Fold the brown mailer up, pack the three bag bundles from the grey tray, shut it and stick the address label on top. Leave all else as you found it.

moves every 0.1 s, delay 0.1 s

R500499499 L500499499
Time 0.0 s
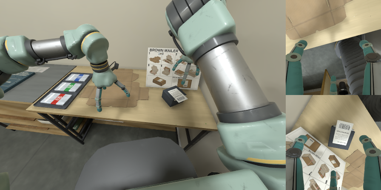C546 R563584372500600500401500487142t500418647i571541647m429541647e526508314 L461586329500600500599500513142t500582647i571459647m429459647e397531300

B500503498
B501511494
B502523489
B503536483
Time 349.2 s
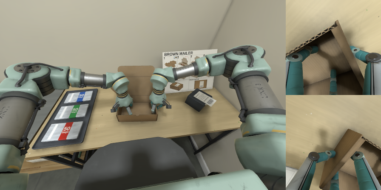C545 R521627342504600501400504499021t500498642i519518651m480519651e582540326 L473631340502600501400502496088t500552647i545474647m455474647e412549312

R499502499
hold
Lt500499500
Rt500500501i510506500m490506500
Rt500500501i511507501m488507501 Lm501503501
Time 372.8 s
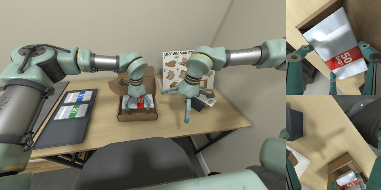C546 R550601329500600500409500459142t500391627i596555628m405555629e613525302 L492607336500600500495500600120t500578646i553467648m446467648e426537314

L499498499500501500500
hold
L500504499
L499513500
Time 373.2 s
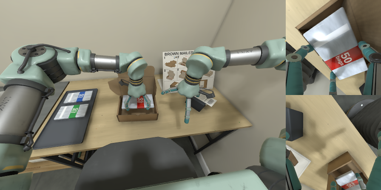C545 R550601329500600500409500459142t500391627i596555628m405555629e613525302 L492607336500600500496500600120t500578646i553467648m446467648e426537314

L499525500
L499532500
L499537499
L499537499
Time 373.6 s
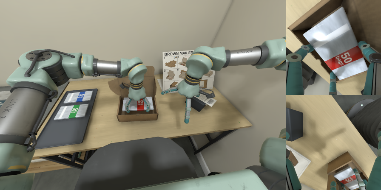C545 R550601329500600500409500459142t500391627i596555628m405555629e613525302 L492618336500600500496500600120t500578646i553467648m446467648e427544315

L499534499
L500527499
L499518499
L499509499
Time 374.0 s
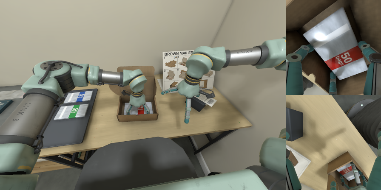C546 R550601329500600500409500459142t500391627i596555628m405555629e613525302 L492629336500600500496500600120t500578646i553467648m446467648e428551316

hold
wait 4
Lt500484503i499510500
L498498499
hold
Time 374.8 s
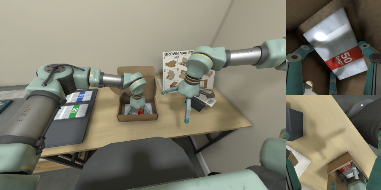C545 R550601329500600500409500459142t500391627i596555628m405555629e613525302 L492630336500600500496500600120t500578646i554467648m446467648e427552316

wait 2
Lt500488503i498505500m502505500
Lt500496501i500503500m500502500
Lt500501500i501500500m499500500
Lt500502499i502499500m498499500
Lt500503500i503499501m496499501
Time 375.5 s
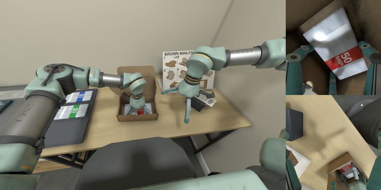C545 R550601329500600500409500459142t500391627i596555628m405555629e613525302 L492630336500600500496500600122t500580645i554466648m446466648e427552316

Lt500504500i504498501m496498501
Lt500505501i512495500m489495500
Lt500501501i512495499m489495499
Lt500498501m491497498
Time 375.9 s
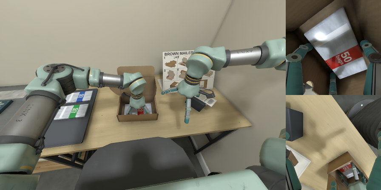C545 R550601329500600500409500459142t500391627i596555628m405555629e613525302 L492630336500600500496500600138t500585646i563462648m437462649e427552316

Lt500496501i504499499
Li502500499
Lm499499499
hold
hold
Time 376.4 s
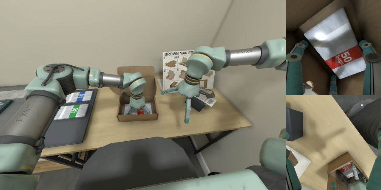C545 R550601329500600500409500459142t500391627i596555628m405555629e613525302 L492630336500600500496500600142t500581647i569460647m431460647e427552316

L499489498m499500500
L499477498
L499461499
L499453499
L495450497
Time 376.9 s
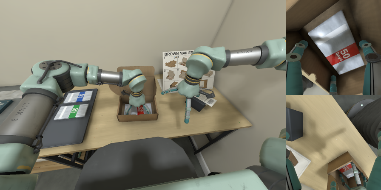C546 R550601329500600500409500459142t500391627i596555628m405555629e613525302 L492621336500600500496500600142t500581647i570460647m430460647e426545315

L487454495
L469465491
L452476488
L440486487
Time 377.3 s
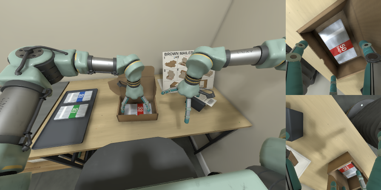C545 R550601329500600500409500459142t500391627i596555628m405555629e613525302 L486607335500600500496500600142t500581647i570460647m430460647e417535311

L437492489
L436495492
L436497493
L435498493
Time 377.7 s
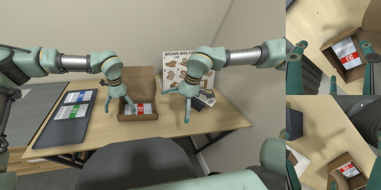C545 R550601329500600500409500459142t500391627i596555628m405555629e613526302 L465604331501600500496500600142t500581647i570460647m430460647e398534302

L434498493
L434498493
L434498493
L434499495500499500500
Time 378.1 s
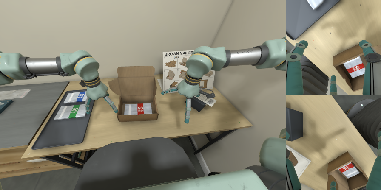C545 R550601329500600500409500459142t500391627i596555628m405555629e614526302 L442604329501600500496500600142t500581647i570460647m430460647e382534289

L434501496
L435505499500497501500
L436508501500497501500
L436511503500496501500
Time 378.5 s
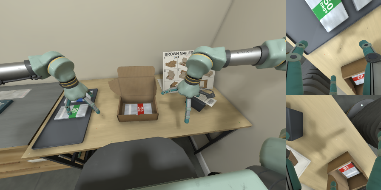C545 R550601329500600500409500459142t500391627i596555628m405555629e614526302 L419605329501600500494500600142t500581647i570460647m430460647e371537276

L436512504500496500500
L436512504500496500500
L439511504500496501500
L457507502500497501500
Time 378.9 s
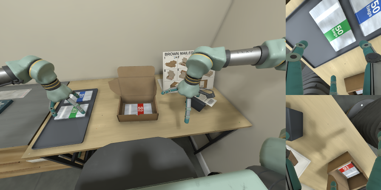C545 R550601329500600500409500459142t500391627i596555628m405555629e614526302 L394610331501600500488501599142t500581647i570460647m430460647e365541267

hold
hold
hold
hold
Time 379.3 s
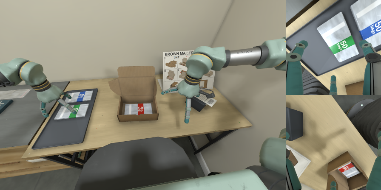C545 R550601329500600500409500459142t500391627i596555628m405555629e614526302 L388611331501600500487501599142t500581647i570460647m430460647e364541266

hold
hold
L501499499
L502499499
hold
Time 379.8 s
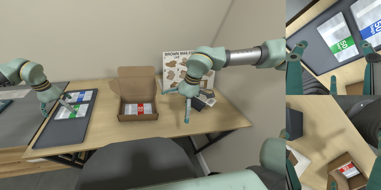C545 R550601329500600500409500459142t500391627i596555628m405555629e614526302 L388611331500600500487500599142t500581647i570460647m430460647e364541266

hold
hold
L499506501t500504498i504498498m496498498
L498514503t500505498i505497498e502504505
L496525505t500504498m496498498e503509509
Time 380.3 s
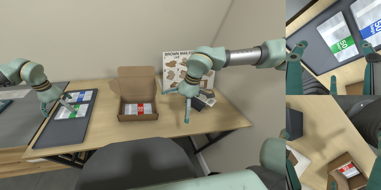C545 R550601329500600500409500459142t500391627i596555628m405555629e614526302 L388613332500600500487500599142t500584645i572458646m428459646e364542266

L495530506i502499499
L496531505
L497529503
L499525501501500500500
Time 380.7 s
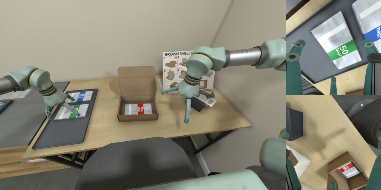C545 R550601329500600500409500459142t500391627i596555628m405555629e614526302 L387623334500600499487501599142t500586645i574457645m426458645e365547269

L500521500
L501513499
hold
hold
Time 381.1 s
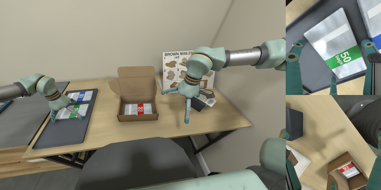C545 R550601329500600500409500459142t500391627i596555628m405555629e614526302 L387630334500600500487500599142t500586645i574457645m426458645e365550270

L500499499
hold
Lt500493502i496502502m503502502
Lt500491502m504502502
Lt500492502i496502502m504502502
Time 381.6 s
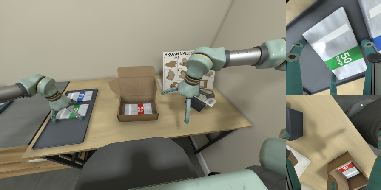C545 R550601329500600500409500459142t500391627i596555628m405555629e614526302 L386631334500600500487500599142t500580646i572458646m428459646e365550270

Lt500495501i497502501m504502501
Lt500497500i495503500m505503500
hold
Li496502500m504502500
Lt500503500i496503500m499500500
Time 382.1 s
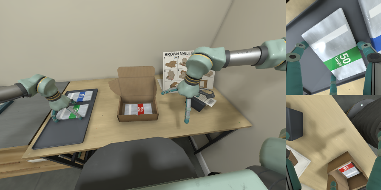C545 R550601329500600500409500459142t500391627i596555628m405555629e614526302 L386631334500600500487500599136t500576646i566462646m434462646e365550270

Li495503500
Li496503500
Lt500496501i498502501m505503501
Lt500490502i493504502m511506503
Lt500486503i488507503m516509503
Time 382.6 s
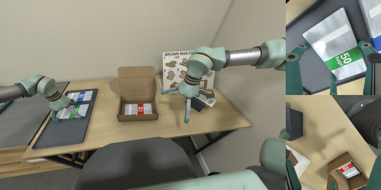C545 R550601329500600500409500459142t500391627i596555628m405555629e614526302 L386631334500600500487500599133t500578647i561464647m435463647e365550270

Li487508503
Lt500487502i489509501m509509501
Lt500486502i491510501m504508501
Lt500487502i493510501
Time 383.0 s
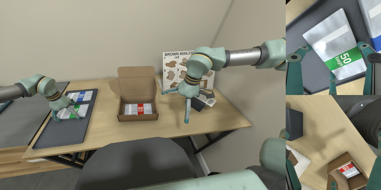C545 R550601329500600500409500459142t500391627i596555628m405555629e614526302 L386630334500600500487500599123t500576647i555465648m443465648e365550270

Li495511501m503509501
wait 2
L501491499i496512501m502509501
L501483500
L502470500
L504461500i497512501m501508501
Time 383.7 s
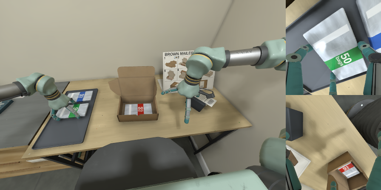C545 R550601329500600500409500459142t500391627i596555628m405555629e614526302 L387626334500600500487500599123t500577646i555466648m443465648e365548269

L510451501
L517447502
L530453500500501500500t501485503i498511501m499508500
L542465496500503500500
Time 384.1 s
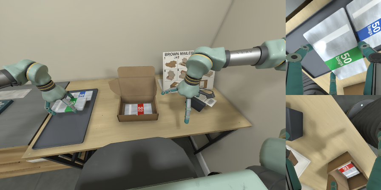C545 R550601329500600500409500459142t500391627i596555628m405555629e614526302 L392610335500600500487500599123t500577646i556466648m443465649e366540269

L554479491500504500500e513484516
L561489488500504500500e515489520
L565494486500504500500
L567496486500504500500
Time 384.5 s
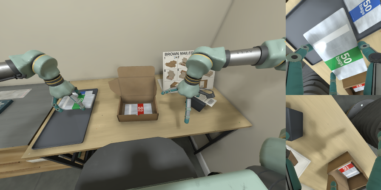C545 R550601329500600500409500459142t500391627i596555628m405555629e614526302 L411604332500600501492499600123t500577646i556466648m443466648e370535275

L567497490
L567498494500503499500
L567499499
L567500502
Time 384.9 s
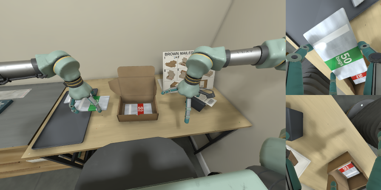C545 R550601329500600500409500459142t500391627i596555628m405555629e614525302 L435604329500600500495500600123t500577646i556466648m443466648e380534286

L567500504500500500500t501484503i497511500m499509500
L567500505
L568499505
L567500505
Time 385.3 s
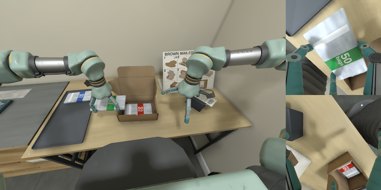C545 R550601329500600500409500459142t500391627i596555628m405555629e613525302 L461604331499600500495500600123t500577646i555466648m442466648e396534300

L566500505
L564502505
L565505508t500486503i492507502m509506502
L562507510
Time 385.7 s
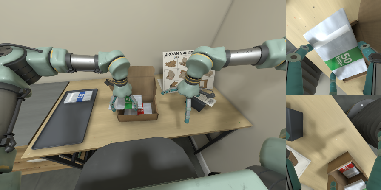C545 R550601329500600500409500459142t500391627i596555628m405555629e613525302 L481605333500600500495500600123t500577646i555466648m443466648e416535311

L543505508
L521502504i493509501m505507501
hold
Li497508500m503509500
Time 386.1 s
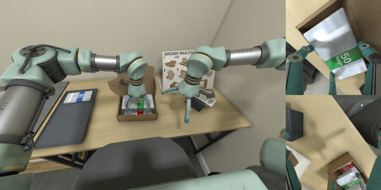C546 R550601329500600500409500459142t500391627i596555628m405555629e613525302 L492607336500600500495500600119t500577646i552466649m447465649e426537314

hold
Lm502509501
Li498509501m501510501
hold
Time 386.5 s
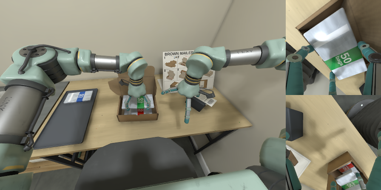C545 R550601329500600500409500459142t500391627i596555628m405555629e613525302 L493607336500600500495500600119t500577646i552466649m446465649e426537314

hold
hold
L498508499
L498517500i500509500
L499527500
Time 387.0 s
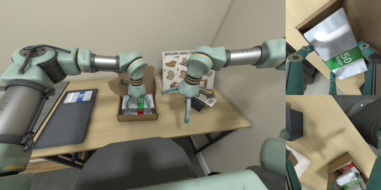C545 R550601329500600500409500459142t500391627i596555628m405555629e613525302 L492608336500600500495500600119t500577646i552466649m446466649e426539314

L499530500
L499530499m500510501
L499528499
L499524499
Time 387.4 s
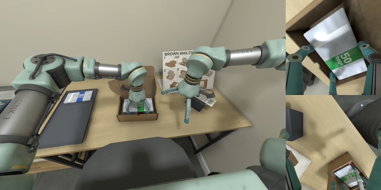C546 R550601329500600500409500459142t500391627i596555628m405555629e613525302 L492619336500600500495500600119t500577646i552466649m446466649e427546315

L499519499t500485503i501510500m500510500
L499511499
hold
hold
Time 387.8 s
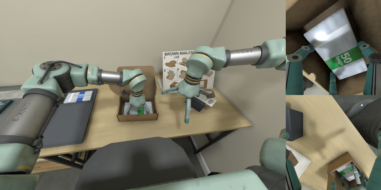C546 R550601329500600500409500459142t500391627i596555628m405555629e613525302 L492626336500600500496500600119t500577646i552466649m446466649e427550316

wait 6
Lt500492502i500504500m500504500
Lt500501500i500500501m500500501
Lt500501500i501499500m499499500
Lt500502500i503499500m497499500
Lt500503500i504499500m496499500
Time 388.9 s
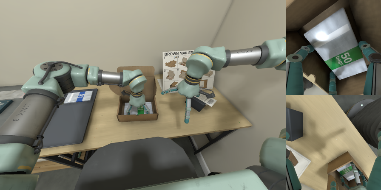C545 R550601329500600500409500459142t500391627i596555628m405555629e613525302 L492626336500600500495500600122t500579646i552465649m445465649e427550316

Lt500505500i511496500m491496500
Lt500503500i513495499m490496499
Lt500500501i511496498m491497498
Lt500498501i507498498m494498498
